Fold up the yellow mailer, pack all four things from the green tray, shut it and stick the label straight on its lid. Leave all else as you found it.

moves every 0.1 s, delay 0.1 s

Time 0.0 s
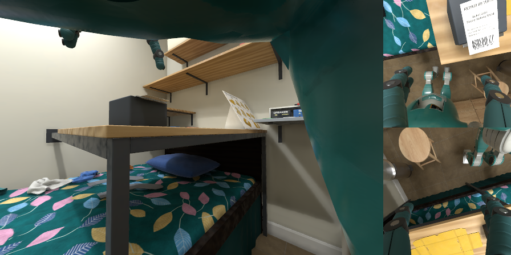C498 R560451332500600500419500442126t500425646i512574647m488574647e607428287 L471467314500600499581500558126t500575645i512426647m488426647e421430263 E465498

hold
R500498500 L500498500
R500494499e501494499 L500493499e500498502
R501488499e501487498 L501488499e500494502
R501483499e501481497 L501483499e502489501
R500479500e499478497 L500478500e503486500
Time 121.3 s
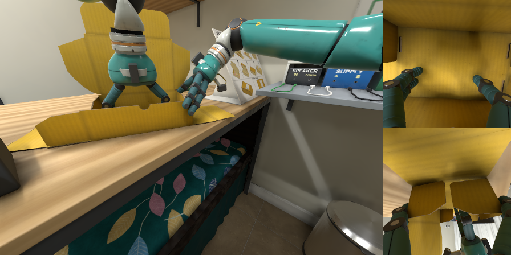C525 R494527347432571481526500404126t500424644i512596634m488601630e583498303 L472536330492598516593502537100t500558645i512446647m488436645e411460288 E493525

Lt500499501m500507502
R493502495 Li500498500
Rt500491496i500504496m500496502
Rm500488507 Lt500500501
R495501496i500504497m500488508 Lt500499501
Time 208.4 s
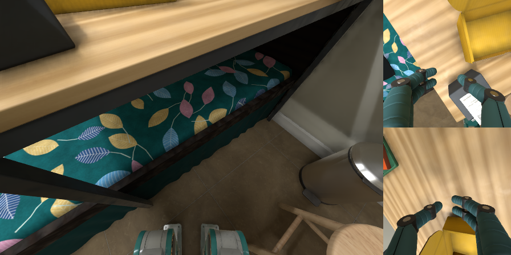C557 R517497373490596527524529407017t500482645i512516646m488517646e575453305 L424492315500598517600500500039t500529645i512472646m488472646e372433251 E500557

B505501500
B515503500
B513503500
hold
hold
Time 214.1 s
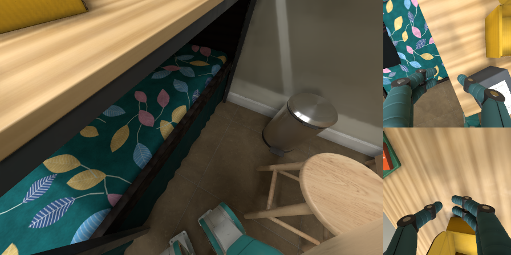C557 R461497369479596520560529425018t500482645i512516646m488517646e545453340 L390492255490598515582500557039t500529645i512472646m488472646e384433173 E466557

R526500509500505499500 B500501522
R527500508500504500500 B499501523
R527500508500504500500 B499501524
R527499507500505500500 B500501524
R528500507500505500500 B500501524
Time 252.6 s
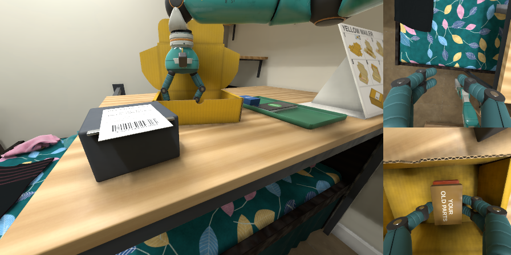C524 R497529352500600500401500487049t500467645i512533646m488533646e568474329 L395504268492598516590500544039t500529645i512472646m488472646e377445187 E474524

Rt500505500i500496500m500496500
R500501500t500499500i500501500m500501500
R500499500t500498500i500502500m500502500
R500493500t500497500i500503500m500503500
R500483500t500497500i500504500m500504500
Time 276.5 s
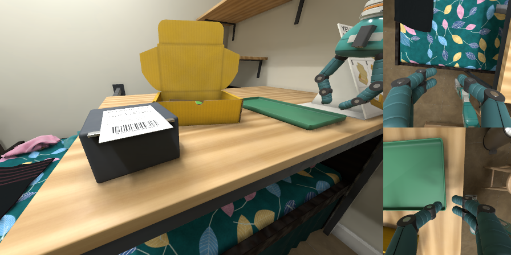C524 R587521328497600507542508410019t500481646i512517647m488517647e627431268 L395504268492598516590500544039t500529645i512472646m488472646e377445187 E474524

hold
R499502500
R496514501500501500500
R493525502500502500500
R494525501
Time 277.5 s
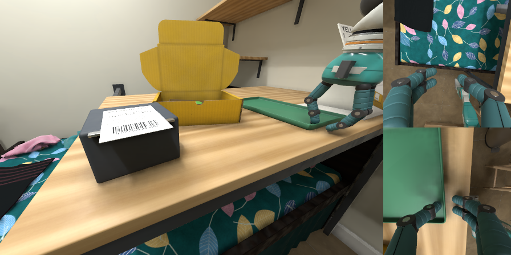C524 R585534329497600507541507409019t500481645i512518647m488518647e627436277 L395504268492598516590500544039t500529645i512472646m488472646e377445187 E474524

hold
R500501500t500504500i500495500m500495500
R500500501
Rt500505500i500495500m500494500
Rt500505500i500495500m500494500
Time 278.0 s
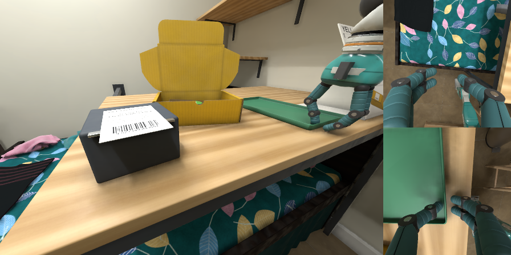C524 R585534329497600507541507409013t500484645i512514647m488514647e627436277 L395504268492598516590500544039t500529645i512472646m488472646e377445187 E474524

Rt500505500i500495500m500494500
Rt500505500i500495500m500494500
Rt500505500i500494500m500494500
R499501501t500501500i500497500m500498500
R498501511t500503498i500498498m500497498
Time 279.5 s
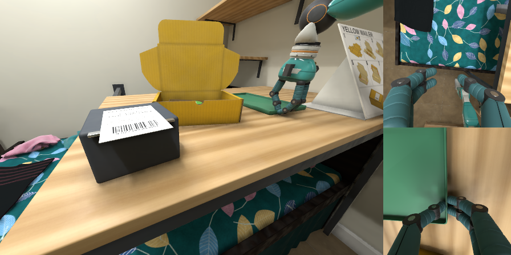C524 R576534359495599510540512409000t500490645i512507646m488506646e623452296 L395504268492598516590500544039t500529645i512472646m488472646e377445187 E474524

R486500533502500501500
R488500533503500500500
R491500533e483513520
R499500533503500500500
R506500533504500500500
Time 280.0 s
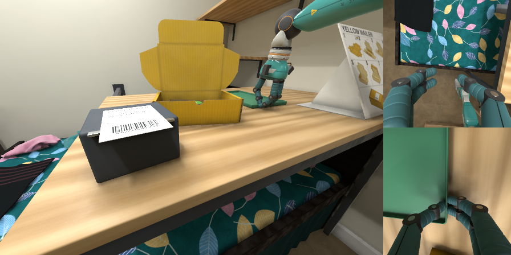C524 R569534378494599513539515409000t500490645i512507646m488506646e614462308 L395504268492598516590500544039t500529645i512472646m488472646e377445187 E474524

R515500530504501500500
R522500526504501500500
R525500524504500500500
R525500524504500500500
R525499524504500500500
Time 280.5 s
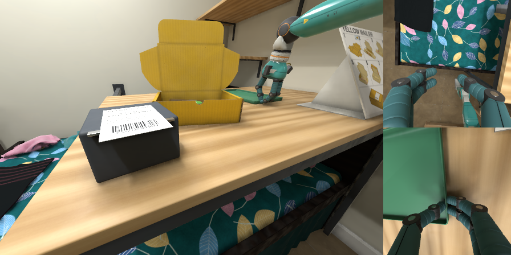C524 R578534392494598519539520410000t500490645i512506646m488506646e610466312 L395504268492598516590500544039t500529645i512472646m488472646e377445187 E474524

R526499524504500499500
R526500524504500499500
R523499523
R514499514502501499500
Ri500498499
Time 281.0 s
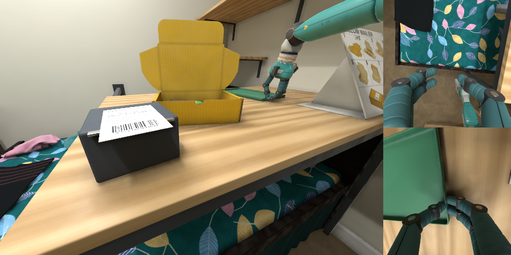C524 R593534406494597525539525411000t500489645i512505646m488507646e603471317 L395504268492598516590500544039t500529645i512472646m488472646e377445187 E474524

R501499500501500500500
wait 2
R500500500t500506497m500495498
Rt500502499i500499500m500498499
Rt500499500i500501500m500501500
Rt500498500i500502500m500502500
Rt500497500i500504500m500503500
Rt500496500i500505500m500504500
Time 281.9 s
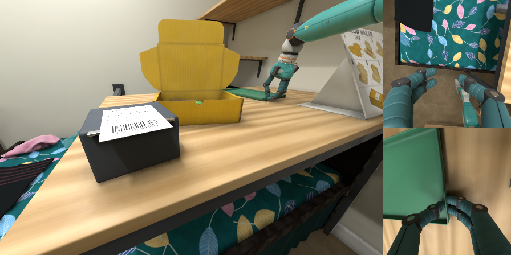C524 R593533406495596526539526412003t500488645i512507646m488508647e603471317 L395504268492598516590500544039t500529645i512472646m488472646e377445187 E474524

Rt500495500i500508501m500508500
Ri500507501
hold
Ri500503500
hold
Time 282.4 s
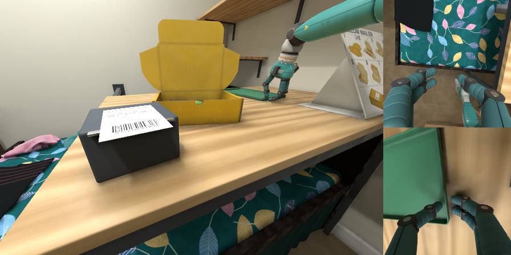C524 R593533406495596526539526412016t500482645i512515647m488515646e603471317 L395504268492598516590500544039t500529645i512472646m488472646e377445187 E474524

Rm500502500
R499500500501500500500
R495499499504498499500m500502501
R491498497507495498500
R490498496509494497500
R489498498510495498500
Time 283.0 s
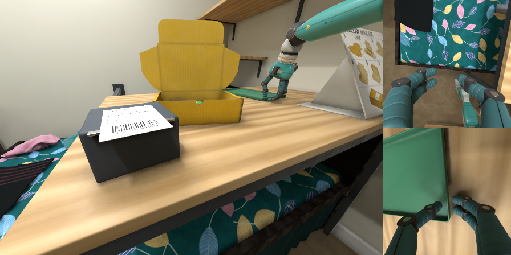C524 R591533406495595531543530415018t500482645i512517646m488517647e607470314 L395504268492598516590500544039t500529645i512472646m488472646e377445187 E474524

R493498505509497499500
R497499513507499499500m500499500
R498500517506500499500
R499500518506501498500
R499499518506501498500
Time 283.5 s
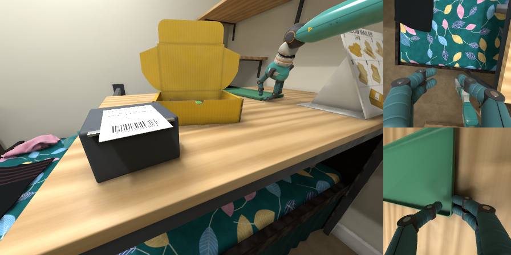C524 R588532410497589545548541422019t500482645i512517647m488518647e609469313 L395504268492598516590500544039t500529645i512472646m488472646e377445187 E474524

R499499517506501499500m500499499
R499500517506501499500
R500500517505501498500
R499500516504501498500
R500499515504501498500
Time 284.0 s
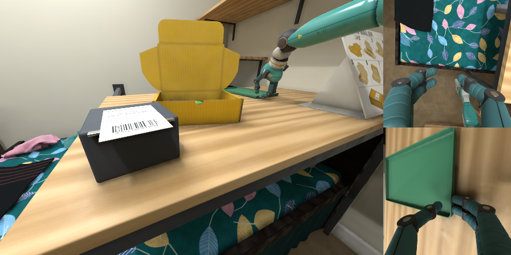C524 R588532420500584554548548426018t500482645i512517647m488517646e604473316 L395504268492598516590500544039t500529645i512472646m488472646e377445187 E474524

R500500515504500499500
R500500515504500499500
R499500509503501499500
R499500503
hold
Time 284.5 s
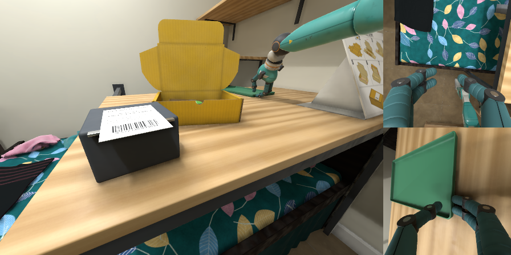C524 R587531427503580560548551429018t500482645i512517647m488517646e599475320 L395504268492598516590500544039t500529645i512472646m488472646e377445187 E474524

hold
R500486495t500495500i500504500m500505500
R499473489500502501500i500505500m500506500
R496474478499508504500
R491484468497513506500m500502500
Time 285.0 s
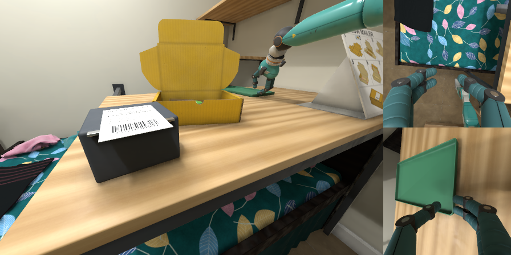C524 R587525425503580560547552428024t500479645i512520646m488520646e602472318 L395504268492598516590500544039t500529645i512472646m488472646e377445187 E474524

R489491464497515507500
R489494464497516508500
R489495464497517508500
R489495464496517508500
R489495464496516508500
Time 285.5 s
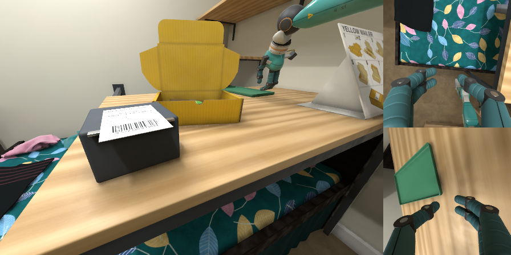C524 R582519406509583555517553417028t500477645i512522647m488522646e613462309 L395504268492598516590500544039t500529645i512472646m488472646e377445187 E474524

R489495465497516508500
R488495465497517508500
R488494465496517508500
R489494465496516508500
R489494465497516508500
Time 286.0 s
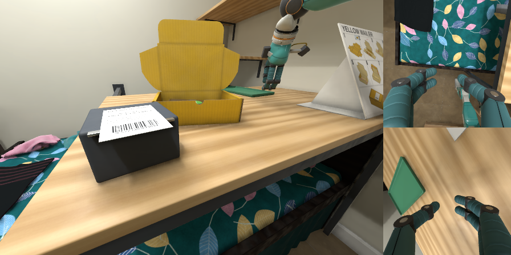C524 R576516386512587547483548414028t500477645i512522647m488522646e618456303 L395504268492598516590500544039t500529645i512472646m488472646e377445187 E474524

R489495464497516508500
R489494465497516508500
R489494466497517508500
R487495468496517508500
R485496472496516508500
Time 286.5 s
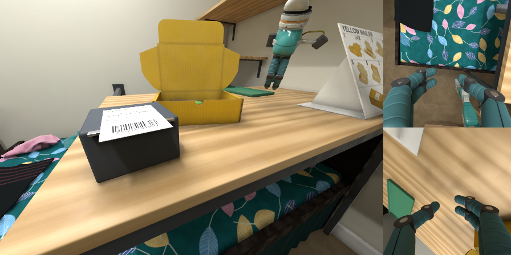C524 R570513366512591539450539423028t500477645i512522647m488522646e621451298 L395504268492598516590500544039t500529645i512472646m488472646e377445187 E474524

R483497476497516508500
R481497480497516508500
R479498484497516508500
R477500487497516507500e491503512
R475500490497517507500e490504514
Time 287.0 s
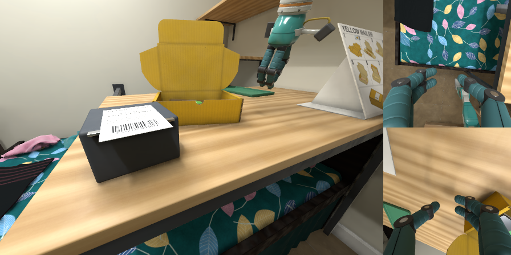C524 R560512353508595531424526441028t500477645i512522647m488522646e620451299 L395504268492598516590500544039t500529645i512472646m488472646e377445187 E474524

R473500492497517508500e488508516
R473501494497516508500e488511516
R473501495497516508500
R472501495497516508500
R472501496498516508500
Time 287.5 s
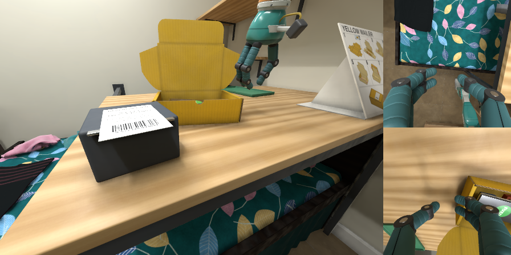C524 R545512349502597524406510467028t500477645i512522647m488522646e613455308 L395504268492598516590500544039t500529645i512472646m488472646e377445187 E474524

R474502496498515507500
R484501497498509504500
R495500499
hold
hold
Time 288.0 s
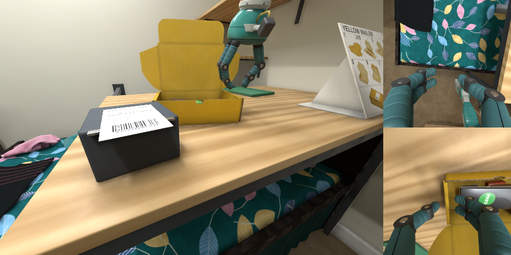C524 R534512347498598520401500487028t500477645i512522647m488522646e607459313 L395504268492598516590500544039t500529645i512472646m488472646e377445187 E474524

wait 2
R499500500 B500500499
R497500501 B500500498
R495500501 B500500496
R494500501500499500500 B500500494
R493500501501498500500 B500500493
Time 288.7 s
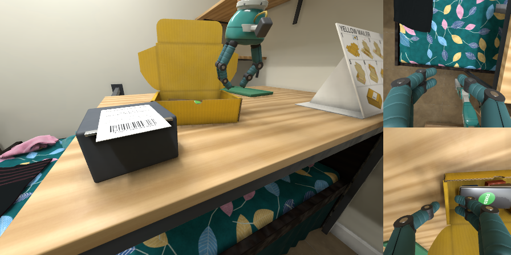C524 R533512347498598520401500487028t500477645i512522647m488522646e606459314 L395504268492598516590500544039t500529645i512472646m488472646e377445187 E474524

R491500501501498500500 B500500491
R489500501500498500500 B500500490
R488500501500498500500 B500500488
R487500501500497500500 B500500487
R486500502500497500500 B500500486
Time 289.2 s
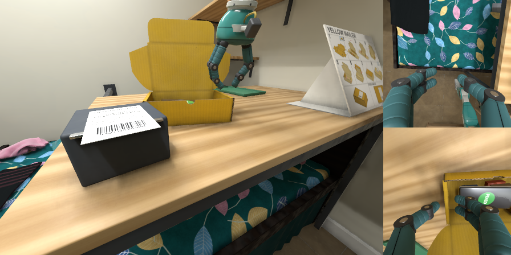C524 R527512348497598521402501483028t500477645i512522647m488522646e601461318 L395504268492598516590500544039t500529645i512472646m488472646e377445187 E474524

R484500501500497501500 B500500484
R482500501500496501500 B500500483
R481500501500496500500 B500500482
R480500500500496500500 B500500481
R480500500500496500500 B500500480
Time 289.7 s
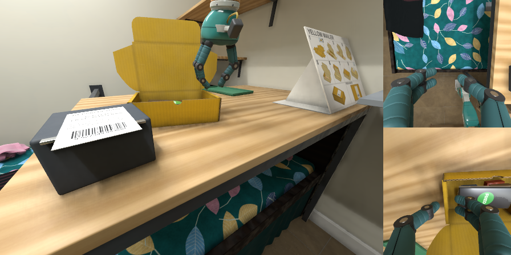C524 R517512348495598520403500476028t500477645i512522647m488522646e593464322 L395504268492598516590500544039t500529645i512472646m488472646e377445186 E474524

R479500500500496500500 B500500479
R478500500500495500500 B500500478
R477500499500495500500 B500500478
R476500499500496500500 B500500477
R476500498500495500500e478501506 B500500477
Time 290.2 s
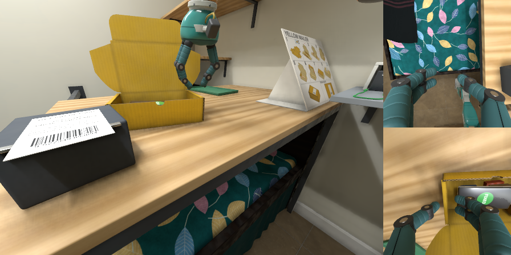C524 R507512348494598519405500468028t500477645i512522647m488522646e583466326 L395504268492598516590500544039t500529645i512472646m488472646e377445187 E474524

R476500498500495500500e480499505 B500500476
R476500498501495500500 B500500476
R476501497500495500500 B500500476
R476500496500495501500 B500500477
R477500495500495501500 B500500477
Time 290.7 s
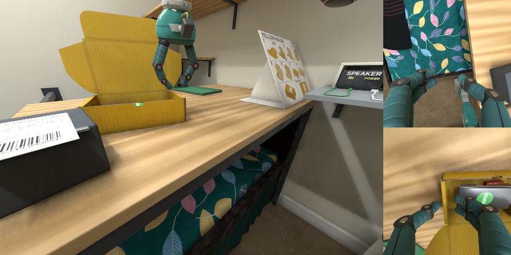C524 R492512347492598519409500459028t500477645i512522647m488522646e570467329 L395504268492598516590500544039t500529645i512472646m488472646e377445186 E474524

R477500495500495500500 B500500476
R477500495500495500500 B500500476
R477500495500495500500 B500500477
R478500495500496500500 B500500478
R479500494501496500500 B500500479
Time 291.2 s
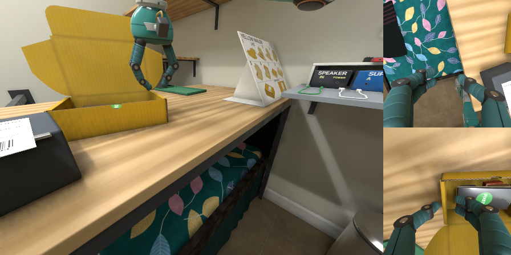C524 R479512344490598518413500450028t500477645i512522647m488522646e558468330 L395504268492598516590500544039t500529645i512472646m488472646e377445186 E474524

R480500494501496500500 B500500480
R481500494500496501500 B500500480
R482500494500496501500 B500500481
R483500494500496500500 B500500482
R484499495500496500500 B500500483
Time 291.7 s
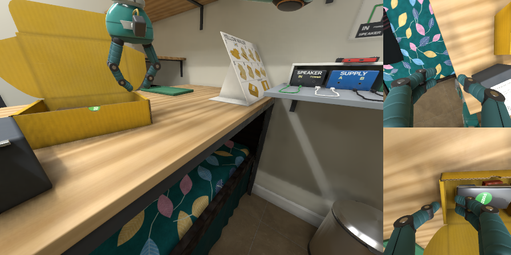C524 R468512340488598517417500444028t500477645i512522647m488522646e548468329 L395504268492598516590500544039t500529645i512472646m488472646e377445187 E474524

R485500495500497500500 B500500485
R487500495500497500500 B500500486
R488500495 B500500487
R489500496500498500500 B500500489
R491500496500498500500 B500500490
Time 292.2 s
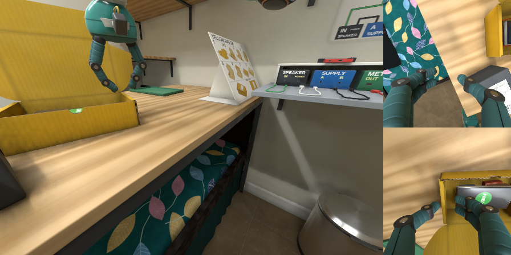C524 R460512338488598516421500439028t500477645i512522647m488522646e541468328 L395504268492598516590500544039t500529645i512472646m488472646e377445187 E474524

R493500496500498500500 B500500491
R494500498 B500500493
R495500498500499500500 B500500495
R497500498 B500500497
R498500499
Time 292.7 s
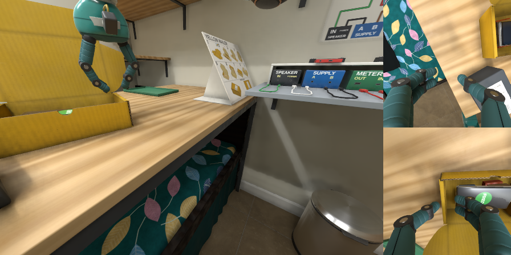C524 R457512336487598516422500437028t500477645i512522647m488522646e538468327 L395504268492598516590500544039t500529645i512472646m488472646e377445187 E474524

hold
hold
hold
R500500500 E507500
E529501
E560502
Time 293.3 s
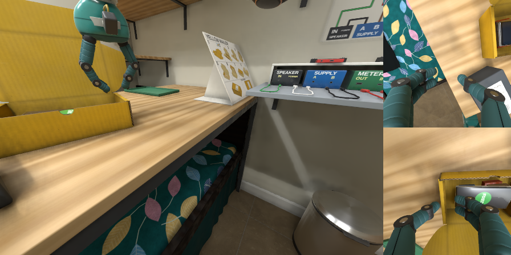C524 R458512337487598516421500438028t500477645i512522647m488522646e539468326 L396504270493598516590500543039t500529645i512472646m488472646e376445190 E475524

E584503
E589503
E571503
hold
hold
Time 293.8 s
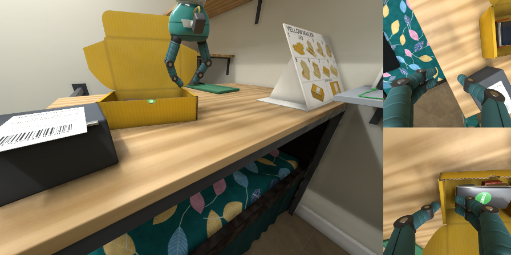C525 R504512346495598520404500474028t500477645i512522647m488522646e574468305 L420504309499598518600500504039t500529645i512472646m488472646e371445242 E498525

hold
hold
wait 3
R507505501500501500500
R512511502
R510516501
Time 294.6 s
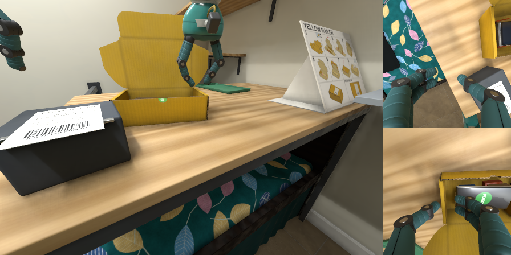C525 R510513346496598520402500478028t500477645i512522647m488522646e578468302 L423504312500598518600500501039t500529645i512472646m488472646e372444247 E500525

R504518500
R501519500
R500518500
R499511500
R500504500
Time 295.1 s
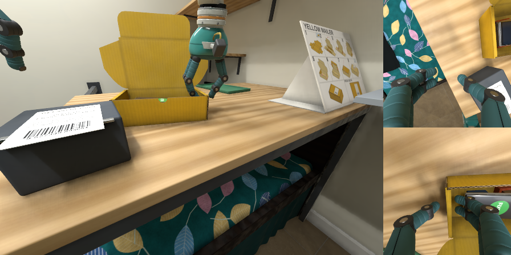C525 R512522346496598520402500478028t500477645i512522647m488522646e581473301 L423504312500598518600500501039t500529645i512472646m488472646e372444247 E500525

hold
hold
R499500500t500504500i500496500m500497500
Rt500505500i500495500m500496500
R499500500t500505500i500495500m500496500
R499500499t500505500i500495500m500496500
